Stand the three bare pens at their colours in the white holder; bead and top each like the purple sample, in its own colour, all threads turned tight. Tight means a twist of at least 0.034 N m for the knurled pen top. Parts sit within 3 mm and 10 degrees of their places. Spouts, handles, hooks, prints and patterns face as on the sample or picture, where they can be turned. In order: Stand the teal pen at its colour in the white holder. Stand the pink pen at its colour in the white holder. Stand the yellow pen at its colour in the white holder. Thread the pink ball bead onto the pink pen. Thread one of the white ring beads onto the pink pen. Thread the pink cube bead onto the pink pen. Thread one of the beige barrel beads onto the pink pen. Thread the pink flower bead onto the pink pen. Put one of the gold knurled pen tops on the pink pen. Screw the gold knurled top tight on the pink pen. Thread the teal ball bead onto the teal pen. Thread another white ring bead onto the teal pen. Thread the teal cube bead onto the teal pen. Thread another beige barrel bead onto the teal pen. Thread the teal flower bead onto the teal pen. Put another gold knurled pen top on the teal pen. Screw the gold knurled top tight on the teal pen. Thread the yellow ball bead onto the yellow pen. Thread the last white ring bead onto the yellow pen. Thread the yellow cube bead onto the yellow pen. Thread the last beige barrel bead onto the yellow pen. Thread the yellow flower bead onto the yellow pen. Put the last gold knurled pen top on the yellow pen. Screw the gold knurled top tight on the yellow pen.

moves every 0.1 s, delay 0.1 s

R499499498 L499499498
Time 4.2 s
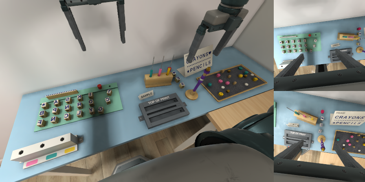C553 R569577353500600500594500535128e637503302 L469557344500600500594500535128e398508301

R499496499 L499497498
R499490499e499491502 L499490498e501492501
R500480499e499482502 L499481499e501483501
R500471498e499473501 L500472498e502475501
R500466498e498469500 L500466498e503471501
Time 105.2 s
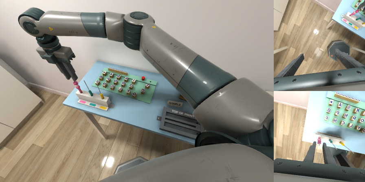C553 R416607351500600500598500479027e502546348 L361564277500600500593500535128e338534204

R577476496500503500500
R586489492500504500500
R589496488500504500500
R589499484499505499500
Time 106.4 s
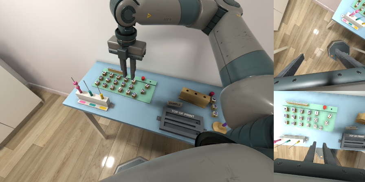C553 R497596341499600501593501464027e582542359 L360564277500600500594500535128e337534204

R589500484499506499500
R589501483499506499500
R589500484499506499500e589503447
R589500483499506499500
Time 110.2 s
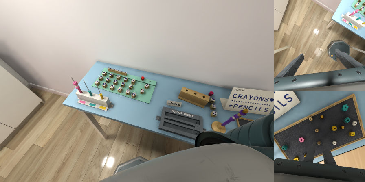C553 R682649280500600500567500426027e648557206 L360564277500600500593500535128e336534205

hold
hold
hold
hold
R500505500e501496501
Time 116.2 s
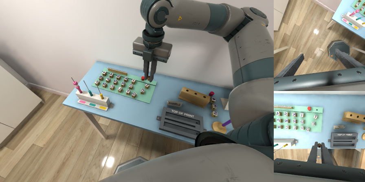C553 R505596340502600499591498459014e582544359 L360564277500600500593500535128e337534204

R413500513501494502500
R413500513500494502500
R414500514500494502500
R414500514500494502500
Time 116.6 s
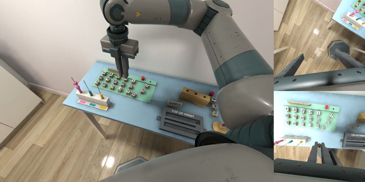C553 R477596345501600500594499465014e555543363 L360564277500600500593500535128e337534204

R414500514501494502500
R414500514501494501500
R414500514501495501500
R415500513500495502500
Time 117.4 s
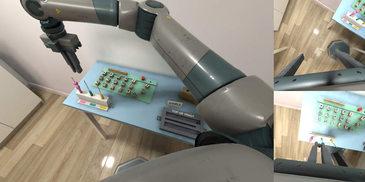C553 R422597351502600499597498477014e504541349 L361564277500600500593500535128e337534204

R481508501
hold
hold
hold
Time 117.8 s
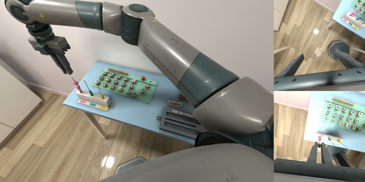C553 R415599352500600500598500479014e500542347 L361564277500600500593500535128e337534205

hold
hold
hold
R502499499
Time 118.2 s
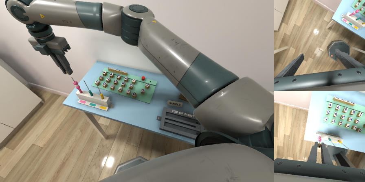C553 R415600352500600500598500479014e500542347 L361564277500600500593500535128e337534205

R503499498
R504499498
hold
hold
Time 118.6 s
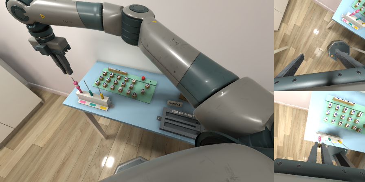C553 R415600351500600500598500479014e500542347 L361564277500600500593500535128e337534205

hold
R502506499
R502514499
R502517499
R502515499
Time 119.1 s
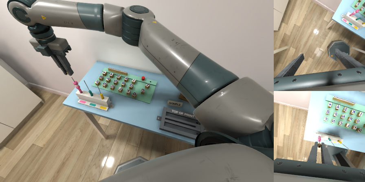C553 R415602351500600500598500479014e500544348 L361564277500600500593500535128e337534205

R501511499
R501508499
R501505499
R502502499
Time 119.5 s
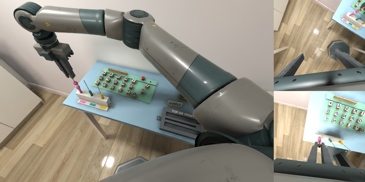C553 R415606351500600500598500479014e501546348 L361564277500600500593500535128e337534205

hold
hold
hold
R502505499
R502511499
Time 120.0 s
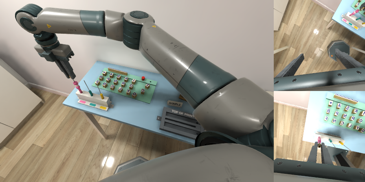C553 R415607351500600500598500479014e501547348 L361564277500600500593500535128e337534205

R501517499
R501519500
R501517500
R502513499
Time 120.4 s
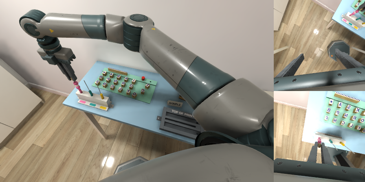C553 R415612351500600500598500479014e501549348 L361564277500600500593500535128e337534205

R502507499
hold
hold
hold
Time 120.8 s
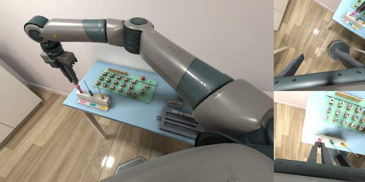C553 R415615351500600500598500479014e501551348 L361564277500600500593500535128e337534205

R501499499500500500518
hold
hold
hold
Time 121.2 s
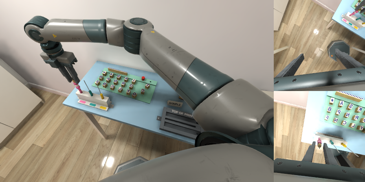C553 R415615351500600500598500479032e501551348 L361564277500600500593500535128e337534205

R502497499
R502488499
R503476499
R509460499
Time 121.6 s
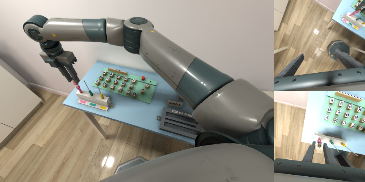C553 R415613351500600500598500479032e501550348 L361564277500600500593500535128e337534204

R519449499
R542454500500501500500
R564467500500503500500
R581483497500505500500
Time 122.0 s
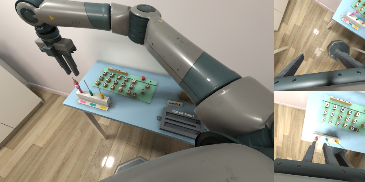C553 R426598352500600501597500478032e511542353 L361564277500600500593500535128e338534205

R589493493499506500500
R591498489499507500500
R591499487499508499500
R591500486499508499500
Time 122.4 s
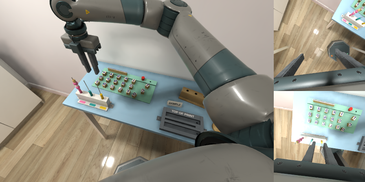C553 R454597349499600501596501471032e538542361 L361564277500600500594500535128e337534204

R591500486499508499500
R592501487499508499500
R592500487499509499500
R592500487499509499500
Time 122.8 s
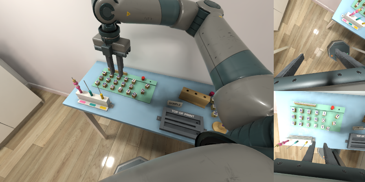C553 R483597346499600501592501462032e566544362 L360564277500600500593500535128e337534204

R591500487499509499500e587500481
R591500487499508499500
R591500487499508499500
R591500486499508499500
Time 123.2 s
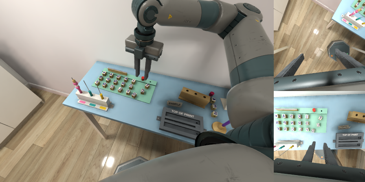C553 R512597342499600501588501453032e595544355 L360564277500600500594500535128e337534204

R591501486499509499500
R591500487499509499500
R591500487499509499500
R591500487499508499500
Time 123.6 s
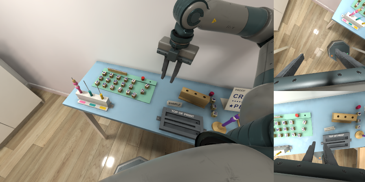C553 R541597339499600500583501445032e625547336 L360564277500600500593500535128e336534204

R590500487500508499500
R590500487500508499500
R589500486500509499500
R589500484500509499500e549502400
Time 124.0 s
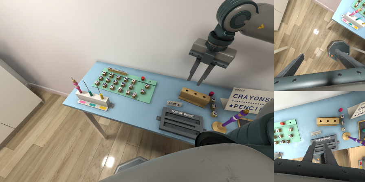C553 R567597336499600500579501438032e644548315 L360564277500600500593500535128e336534204

R587500481500509499500e539504400
R586503476500508499500e529506399
R583508470500508499500e520507400
R581515467500508499500e512507401
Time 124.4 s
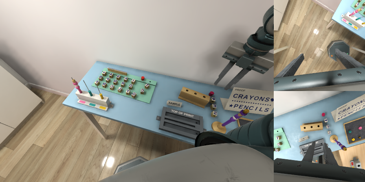C553 R599598329499600500572501430032e660549273 L360564277500600500593500535128e336534205

R579521464500508499500e504507405
R576528464500508499500e497508411 Le500500502
R574534464500509499500e492509418 Le500499501
R571541465500509499500e488508429
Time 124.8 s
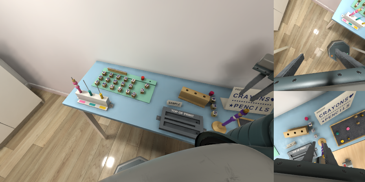C553 R624606318499600500565501424032e660552242 L360563277500600500593500535128e336534206

R568546465500509499500e486511437
R566550465500508499500e485513444
R565552466500508499500e485515452
R564553466500507499500e486513461
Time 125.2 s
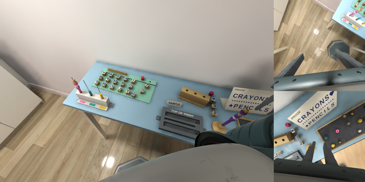C553 R646622307499600500557500418032e656556223 L360564277500600500594500535128e336534206

R562553467500506499500e487516468
R555553470e489518476
R546550475500503499500
R531543484
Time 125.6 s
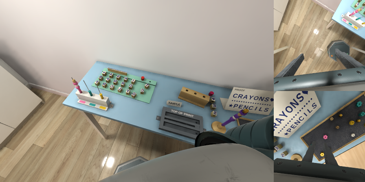C553 R665640297499600500552500415032e652562214 L360564277500600500593500535128e336534206

R517533492
R507520497
hold
hold
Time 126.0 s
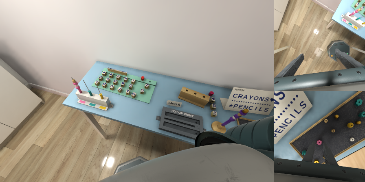C553 R669649295499600500552500414032e652564214 L360564277500600500593500535128e336534205

R500500500
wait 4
R499500500
hold
R499500500
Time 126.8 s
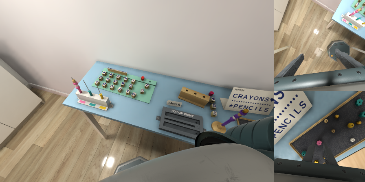C553 R669649295500600500552500414032e652564214 L360564277500600500593500535128e336534206

hold
hold
R500505499e499506499
R500511499
R500516499
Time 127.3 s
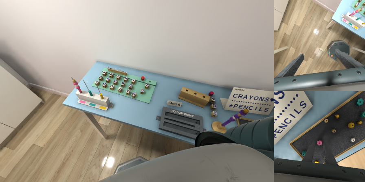C553 R669650295500600500552500414032e652565214 L360564277500600500593500535128e336534206

R500517499
R500515500
R500511500
R500506500
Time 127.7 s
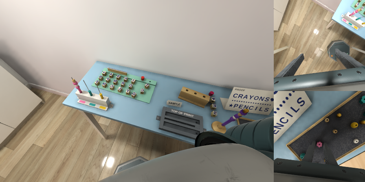C553 R669655295500600500552500414032e652567215 L360563277500600500593500535128e336534206

R500503499
hold
hold
hold
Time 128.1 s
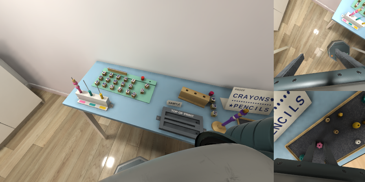C553 R669656295500600500552500414032e652567215 L360564277500600500593500535128e336534206

R500499499501500500486
hold
hold
R500500500500500500494
hold
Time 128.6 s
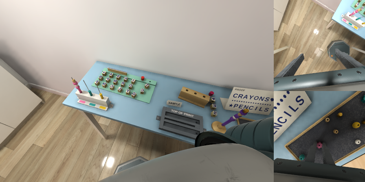C553 R669656295500600500552500414021e651567215 L360564277500600500593500535128e336534206

hold
R500499499
hold
hold
hold
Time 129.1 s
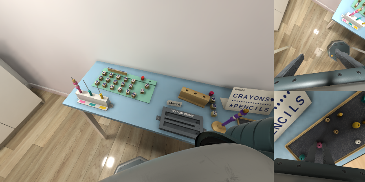C553 R669656295500600500552500414021e652567215 L360564277500600500593500535128e336534206

R500490499e499499498
R499478500e500493498
R491461504e501485497
R480449509500499500500e503481501
R465443516500498500500e505479505
